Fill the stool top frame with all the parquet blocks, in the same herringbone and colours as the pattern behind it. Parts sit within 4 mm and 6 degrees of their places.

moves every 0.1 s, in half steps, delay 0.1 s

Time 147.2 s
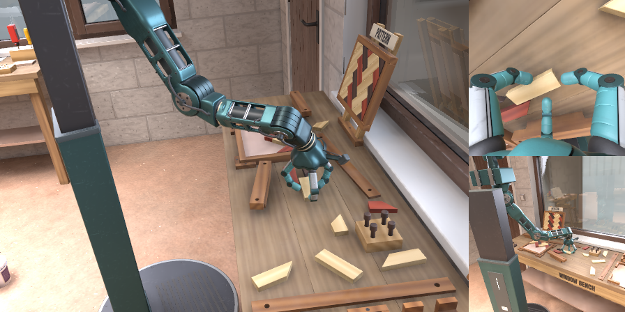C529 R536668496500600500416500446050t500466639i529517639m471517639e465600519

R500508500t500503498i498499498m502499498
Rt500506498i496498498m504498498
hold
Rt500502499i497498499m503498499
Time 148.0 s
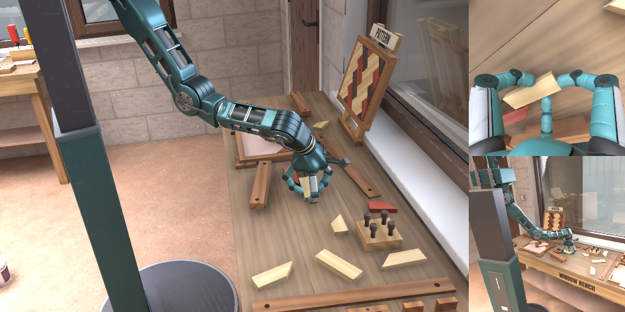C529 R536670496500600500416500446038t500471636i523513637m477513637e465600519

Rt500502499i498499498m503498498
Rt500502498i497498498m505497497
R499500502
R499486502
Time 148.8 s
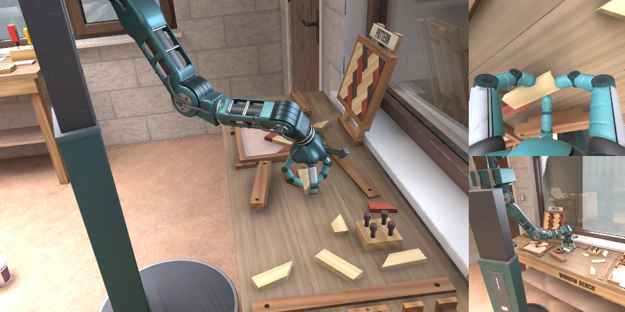C529 R536662498500600500417500445035t500471637i520512636m478513637e464601520

R488416568501476502500
R484426590501470502500
R479440603501466502500
R477458612501462502500
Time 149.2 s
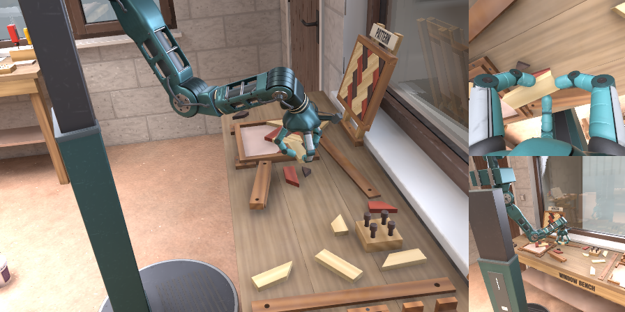C529 R533646513500600500428500431035t500471637i520512636m478513637e461603525

R477472617502460501500
R475486619502458501500
R475500619502458499500
R477516617500458500500i499500500m504496497
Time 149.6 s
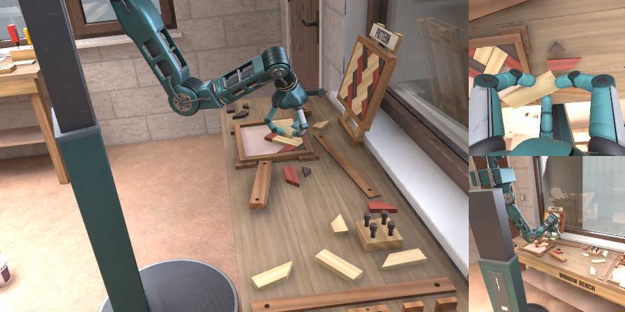C529 R528641537500600500451500413035t500471637i520512636m478513637e459606533

R477530612501462502500m504496497
R481544597502468501500m503496497
R484554577502474499500m503496497
R489554549502482499500m503496498
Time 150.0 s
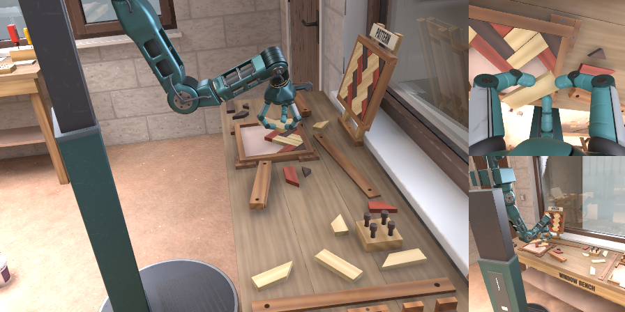C529 R523648559500600500475500403035t500471637i520512636m478513637e455607541

R493550527502490499500m503496498
R497536511502496499500m503496498
R499520504m503496498
R502508499m503496498
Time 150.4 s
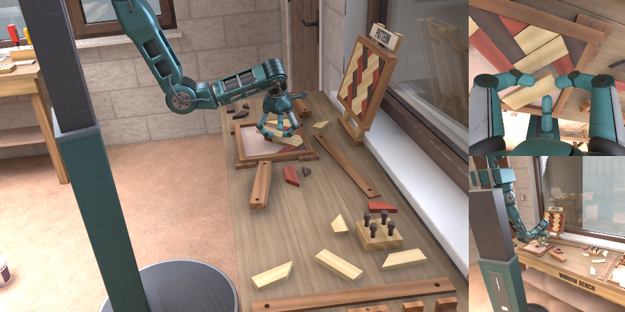C529 R522657564500600500482500402035t500471637i520512636m478513637e453608543

Rm503496498
Rm503496498
Rm503496498
Rm503496498
Ri500500501m503496498
Rm503496498
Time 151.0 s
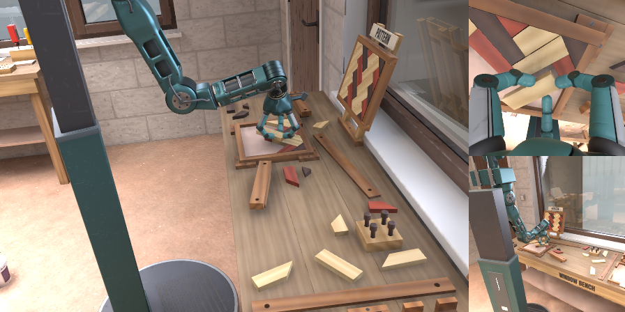C529 R522658564500600500482500402035t500471637i520512636m478513637e453608543

Ri500499500m503496498
Rm503496498
Ri500500499m502497498
Rm502497498
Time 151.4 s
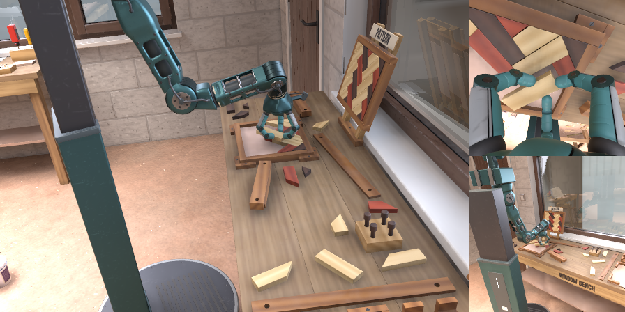C529 R522658564500600500481500402035t500471637i520512637m478513637e453608543

R500504500498500499500m503497498
R499510498493500496500m503497498
R498516499493500496500i499499499m503497499
R498518499493500496500
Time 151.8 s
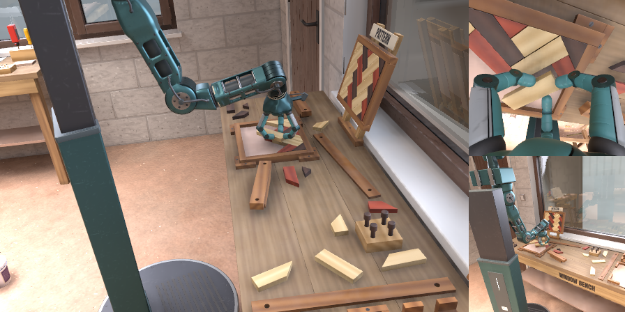C529 R522659564501600498481498402036t500471636i520512636m478513637e453608543

R498516501m503497499
R500514500m503497498
R500514500m503497498
R500516500m503497498
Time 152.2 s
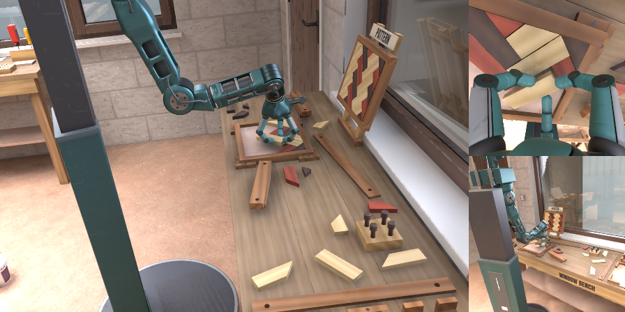C529 R522662564503600495481495402035t500471636i520512636m478513637e451609543

R502514501m503497498
R504510501m503497498
R507504502m503497498
R509500502m503497497
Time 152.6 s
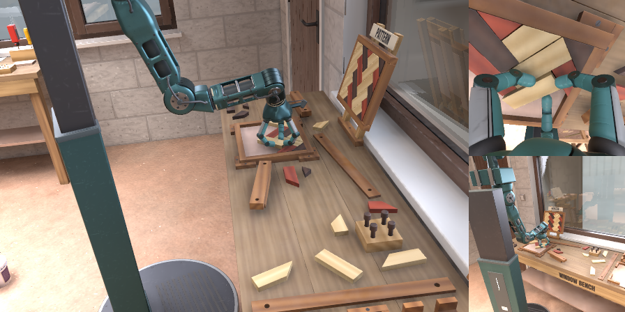C529 R522665564503600495481495402035t500471636i520512636m478513637e452608543

Rm503497497
Rt500502499m502497498
Rt500501500i500500501m501499500
Rt500499500i501500500m500500501
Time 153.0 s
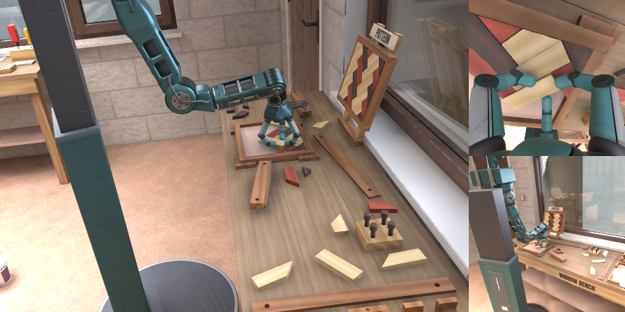C529 R523665564503600495481495402035t500472636i520512635m477513637e453608543

Rt500498500i502501500m499500500
Rt500497500i503501500m498501500
Rt500496500i503502500
Rt500495502i506504501m495503500
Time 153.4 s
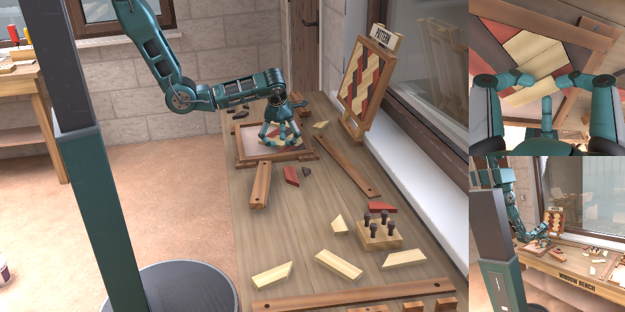C529 R524665564503600495481495402038t500470636i521512636m476514637e453608543

Rt500498501
hold
Ri502501501
hold
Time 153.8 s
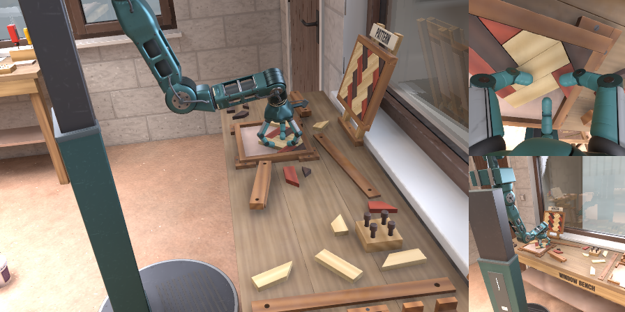C529 R523665564503600495481495402049t500467637i527516637m471517638e453608543

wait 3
R499488502i501500500
R498474507500498500500
R491458519500494500500
R483450536501492502500t500499501i501501501m500500501
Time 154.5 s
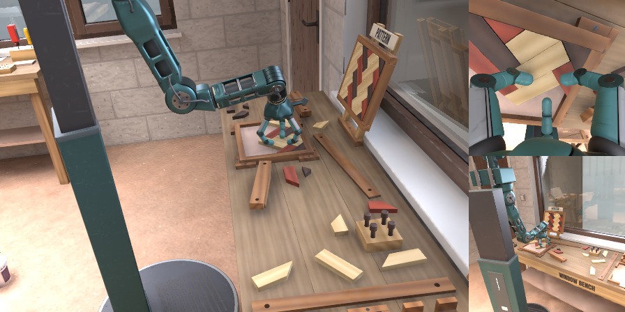C529 R523663565503600495482495402049t500467637i528516637m471517638e453608544

R473448559501486502500
R464454579501480502500
R459462592501478502500
R457472597503478503500
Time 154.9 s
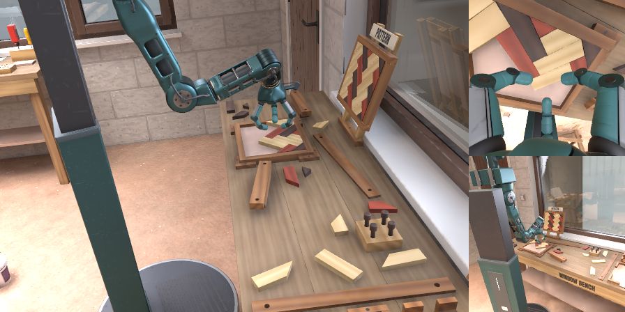C529 R518652576503600495492496400050t500466638i529517638m471517638e452608547

R457480599503476503500
R457488597503476503500
R457494597503476503500
R455498600503476503500
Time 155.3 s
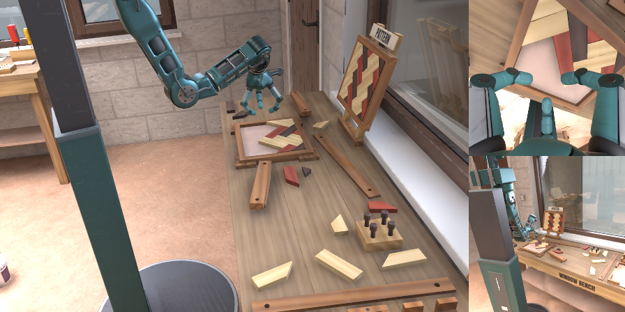C529 R509648596502600497509496400050t500466638i529517638m471517638e452607553

R455504600502476501500
R455510600502476501500
R457518597504476501500
R458524595505476503500
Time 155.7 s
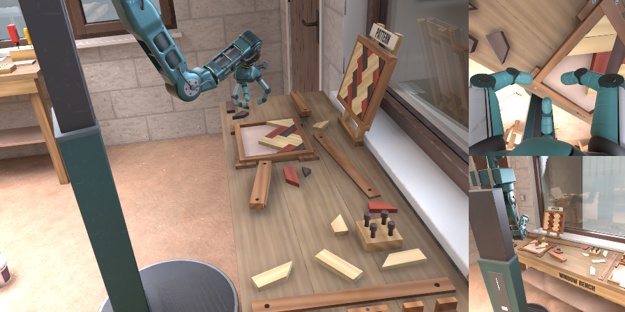C529 R499649617501600498526497403050t500466638i529517638m471517638e453605562

R463532583503480503500
R469538569502484501500
R476542548502488499500
R485540529502492499500
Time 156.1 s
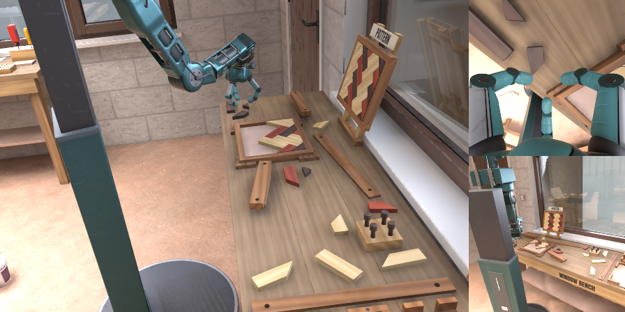C529 R491655635500600499540499408050t500466638i529517638m471517638e454602571

R494528514
R499518504
hold
hold
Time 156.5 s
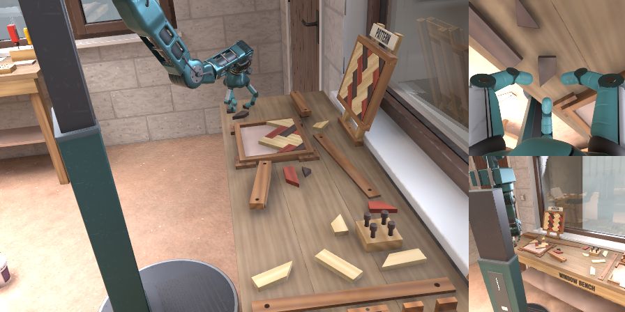C529 R489661639500600500543500410050t500466638i529517638m471517638e454601573

hold
hold
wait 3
R500508500
R500518500500498500500
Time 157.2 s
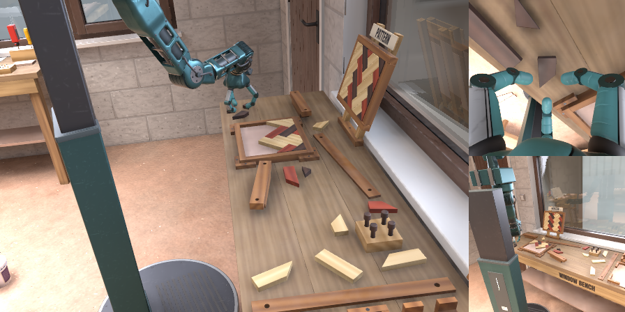C529 R489662639500600500543500410050t500466638i529517638m471517638e454601573

R500526500
R502530501
R502528499
R500522500
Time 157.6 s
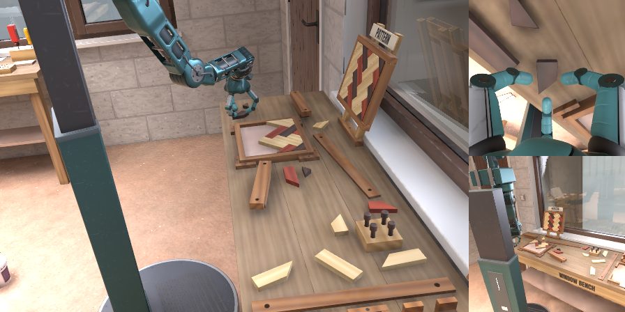C529 R490667639500600500544500410050t500466638i529517638m471517638e455601574

R500514500
Rt500503498i498499498m502499498
R500502500t500506498i496498498m504498498
Rt500505499i496498499
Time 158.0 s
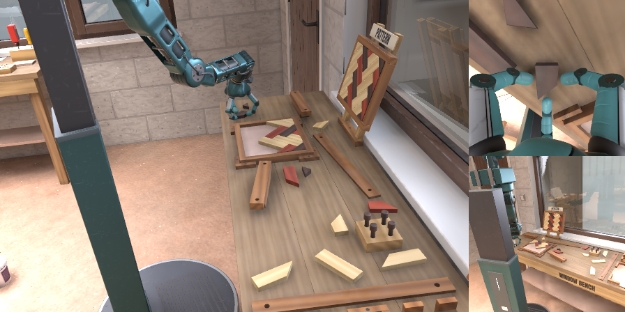C529 R490670639500600500544500410048t500468637i528516637m472516638e455600574

R500500500i496498500m503498500
Ri496497500m505497500
Rt500501500i496498500
R500500500t500502499i499499499m501499499
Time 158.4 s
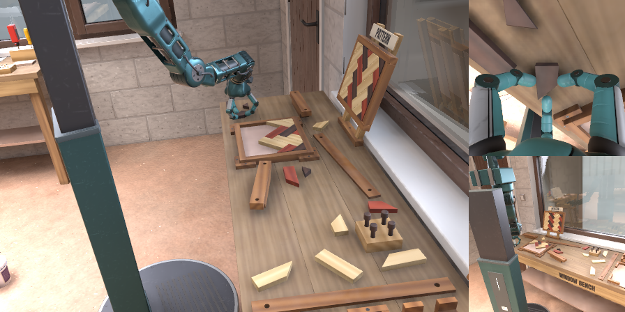C529 R490670639500600500544500410038t500472637i523513637m477513637e455600574

Rt500504498i498499498m502499498
hold
Ri497498498
Rt500503499
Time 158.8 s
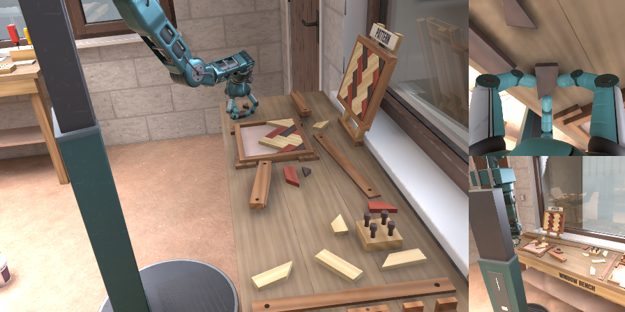C529 R490670639500600500544500410036t500473636i524514636m479512635e455600574

hold
hold
hold
R500496500
R499486498
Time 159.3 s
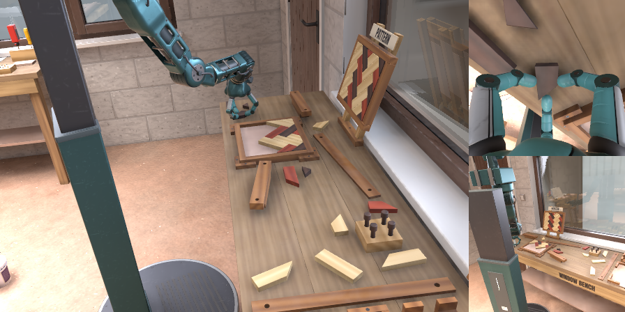C529 R490670639500600500544500410036t500473637i524514636m479512635e455600574

R502472493
R505454480
R509442464
R516438437500502500500
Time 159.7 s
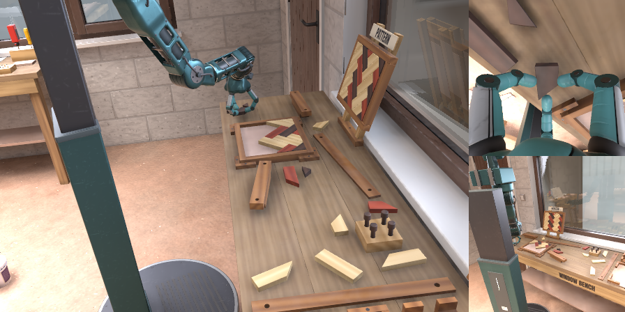C529 R490664638500600500544500410036t500473637i524514636m479512635e454601572

R524440414499504498500
R528450399498504499500
R529462394498504499500
R529474390498504499500
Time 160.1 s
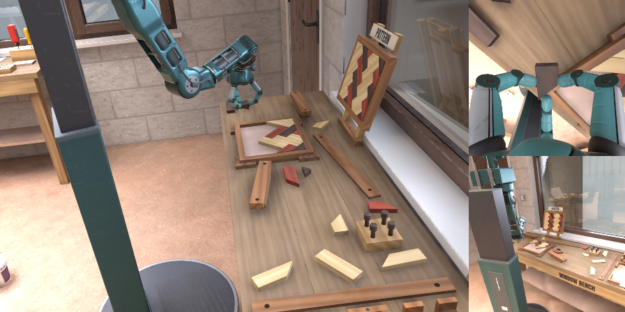C529 R494652621501600500542500409036t500473637i524514636m479512635e452605563

R531480388498504499500
R531486388498506499500
R533492387499506498500
R534500385499506496500
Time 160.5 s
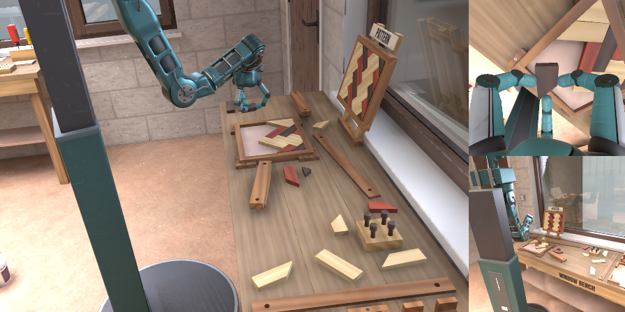C529 R501647598503600500539499408036t500473637i524514636m479512635e450608553

R535504386498508494500
R535510388500508494500i496499499
R536516392500508494500i496499499
R530526400498506494500i496499498
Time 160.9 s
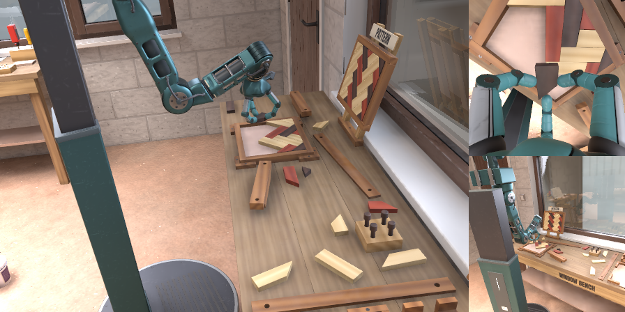C529 R508648575506600501534498406036t500473637i524514636m479512635e449609545

R522532417495504497500i496499498
R512536439495500504500i496499498
R505536457495496505500i496499498
R500528477497496505500i496499498
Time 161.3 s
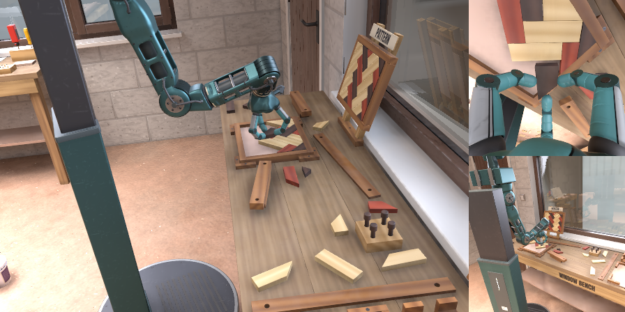C529 R513654557507600499532497405036t500473637i524514637m479512635e449609541

R500518492i496499498
R502508499i496500498
Ri496500498
Ri496500498
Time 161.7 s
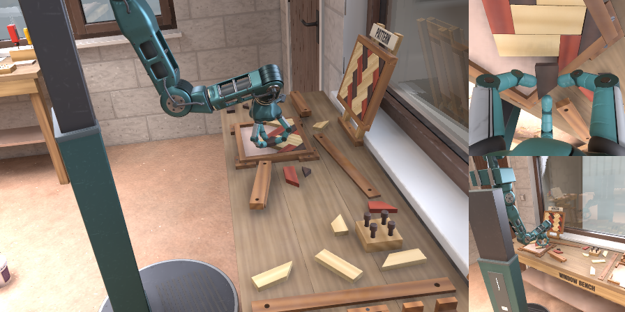C529 R513659554505600498533497406036t500473637i524514637m479512635e450609540

Ri496500498
Ri495500498
Ri495500499
Ri496500499
Ri496500499
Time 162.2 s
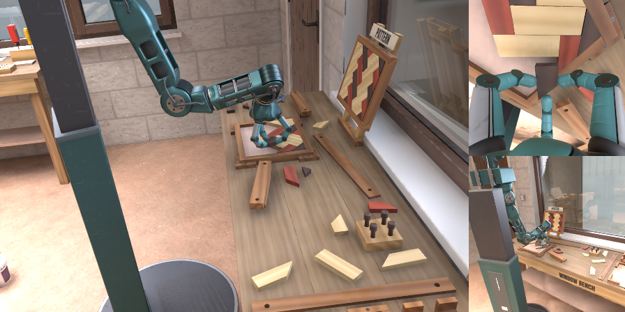C529 R513658554505600498533496406036t500473637i524514636m479512635e450609540

Ri495500498
Ri495500498
Ri495500498
R500504500501502502500i495500498
R500510500502502506500i495500498
R500514500502502508500i495500498
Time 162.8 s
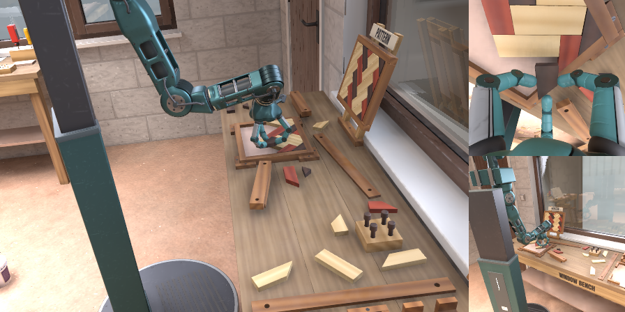C529 R513659554504600498533497406036t500473637i524514637m479512635e451609540

R500516500504502505500i495500498
R500516500i495500498
R500514500501502502500i495500498
R500514500i495500498
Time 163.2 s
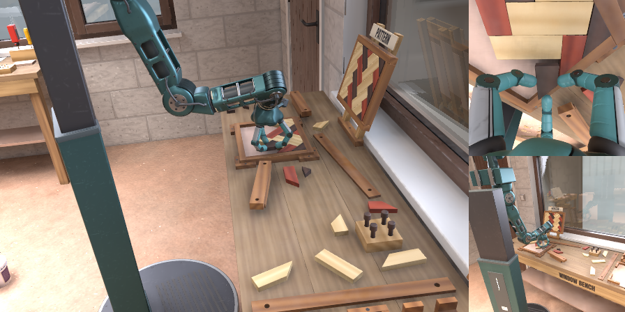C529 R513662554501600500532500405036t500473637i524514637m479512635e452608540

R500516500i495500498
R502514499i495500498
R506508498i495500498
R510504499i495500498
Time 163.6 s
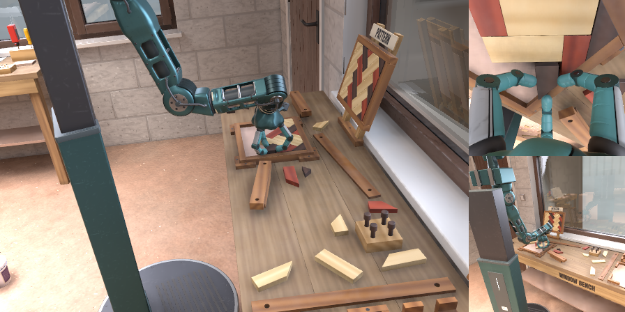C529 R513665554500600500531500405036t500473637i524514637m479512635e452608540

R510500499i495500498
R506500498i495500498
Rt500502499i497500499
Rt500501500i499500500
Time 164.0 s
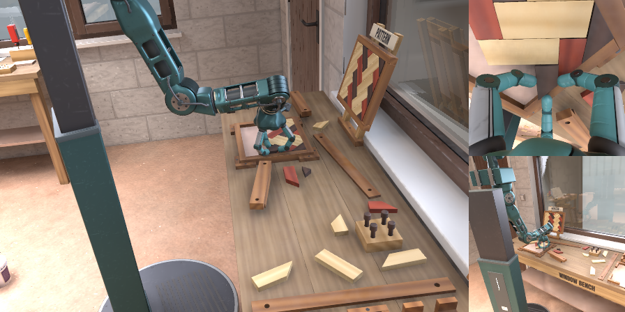C529 R515666554500600500531500405036t500473637i524514637m479512635e454608540

Rt500499500i501500500m499500500
Rt500498500i501501500m499501500
Rt500498500i502501500m498501500
Rt500497500i503502500m496502500
Rt500496500i504502500m494503501
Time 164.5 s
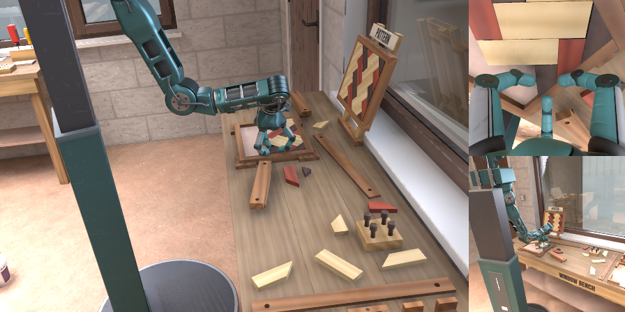C529 R515666554500600500531500405039t500471637i525514637m478513635e454608540

Rm495503502
hold
hold
hold
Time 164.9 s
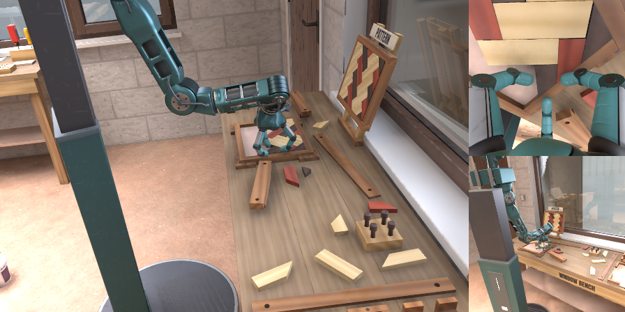C529 R515666554500600500531500405048t500467637i528516637m472516637e454608540

hold
R499486498500502500500
R500472492500506500500
R499458475501516498500
R500452454501528496500t500499502i501500502m498501502
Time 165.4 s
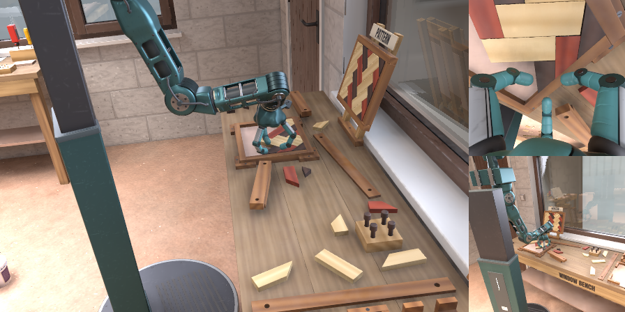C529 R515662553501600500528500404048t500467637i528516637m472516637e454608540

R496448426501542496500
R495450406501552496500m499501501
R489458395501558498500
R488466391501558502500
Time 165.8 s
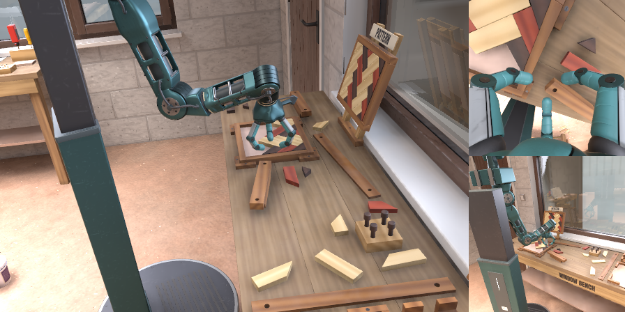C529 R514651536504600500497501400051t500466639i529517639m471517639e450609536

R485474388501558504500
R485478388499558504500
R485480386499558504500
R485482388499558504500
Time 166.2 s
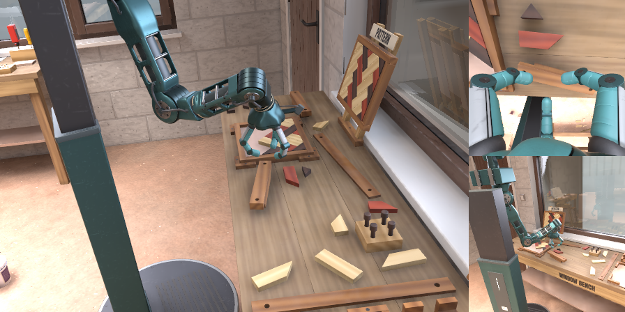C529 R511646513502600500456501410051t500466639i529517639m471517638e448609530

R483488386499560502500
R485490386499562502500
R487490385498562501500
R489492385498562501500
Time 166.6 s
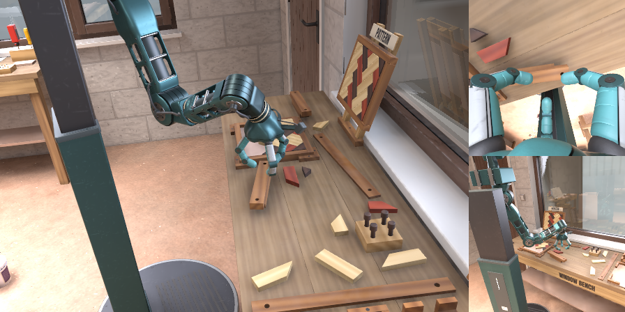C529 R508643489500600501422500438051t500466639i529517639m471517638e448607522

R487494387500562500500
R487496387498560501500
R487498385498562501500
R487500385498562501500
